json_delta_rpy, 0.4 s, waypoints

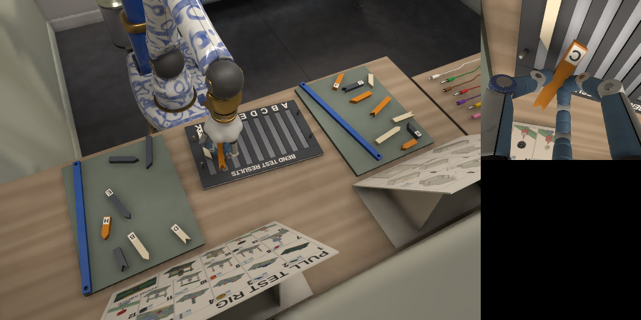R 456 27 80, 0 -4 -100, 31 95 -4, 9, tips 0 -18 145, 5 8 142, -6 8 142. Base. Camera 846 -123 751, -44 23 -87, 42 91 3

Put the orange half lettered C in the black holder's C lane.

{"arm": {"position": {"x": -37.8, "y": 142.2, "z": -2.7}, "rotation": {"roll": 0.5, "pitch": 0.3, "yaw": 8.6}, "grip": 0.00, "thumb": {"thumb_x": 0.0, "thumb_y": 21.8, "thumb_z": -11.6}, "index": {"index_x": -15.5, "index_y": -14.1, "index_z": -13.1}, "middle": {"middle_x": 15.8, "middle_y": -14.1, "middle_z": -13.1}}, "base": {"forward": -0.1, "left": 0.0, "turn_left": 0.0}}
